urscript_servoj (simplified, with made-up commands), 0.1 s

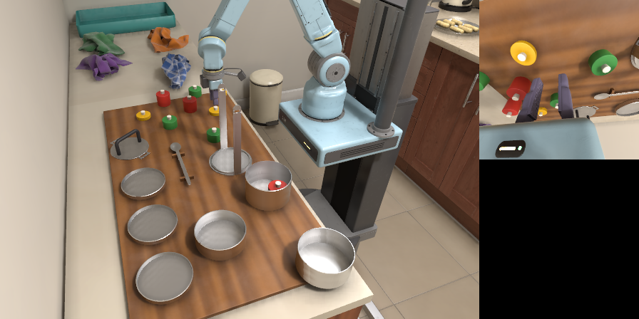R joints 8 23 -2 127 -7 35 -21, 443 -66 945, 0 0 -100, 0 100 0, 27. Torso joints 527. Base. Camera 730 971 1544, -27 -74 -62, -94 34 0
servoj([0.1442, 0.3977, -0.0343, 2.2161, -0.1218, 0.6139, -0.3654])
rq_move(161)
set_torso([0.527])
set_base([0.000, 0.000, 0.0000])

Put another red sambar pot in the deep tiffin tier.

servoj([0.2459, 0.4593, -0.0361, 2.0979, -0.1407, 0.6769, -0.4805])
